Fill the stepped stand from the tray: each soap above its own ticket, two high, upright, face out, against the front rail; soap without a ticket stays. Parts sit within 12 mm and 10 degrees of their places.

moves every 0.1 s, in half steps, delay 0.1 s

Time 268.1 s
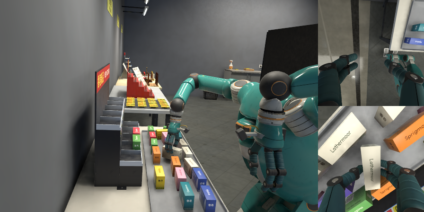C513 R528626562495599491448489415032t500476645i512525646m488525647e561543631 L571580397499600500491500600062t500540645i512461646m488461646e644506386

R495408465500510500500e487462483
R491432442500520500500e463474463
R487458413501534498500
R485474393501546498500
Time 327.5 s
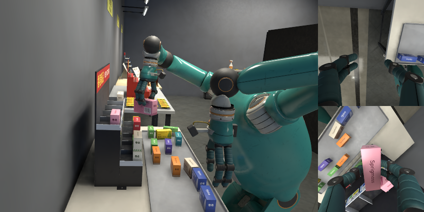C513 R488554510493600493428490431031t500476646i512525647m488525646e511513583 L542580400500600500491500600062t500540645i512461646m488461646e615506389

R402482491499574502500
R402498486501568503500
R417508485501554503500e496502434
R436512487501538503500e499502444
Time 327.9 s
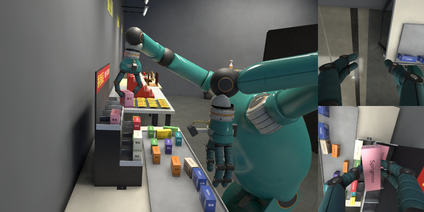C513 R467551509491600498403491478031t500476646i512525647m488525646e510513569 L542580400500600500491500600062t500540645i512461646m488461646e615506389

R465508492501520503500
hold
hold
hold
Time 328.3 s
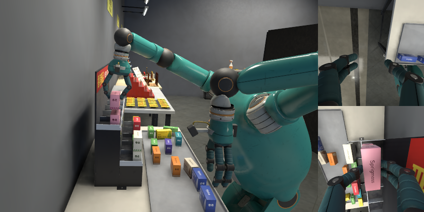C513 R461552508490599499401490491031t500476646i512525647m488525646e510513565 L542580400500600500491500600062t500540645i512461646m488461646e615506389

R500508496500500500500
R501518494501500498500t500508498i500494499m500495499
R503522495t500507498i500495499
R504520497m500496499
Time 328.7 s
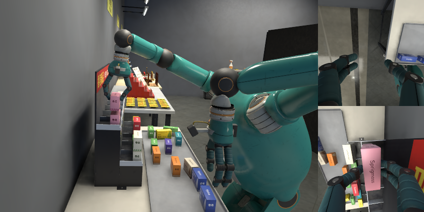C513 R461555507490600500401490491032t500476646i512525647m488525646e510515565 L542580400500600500491500600062t500540645i512461646m488461646e615506389

R503514502t500506498
R502510501i500495499
hold
Ri500496499
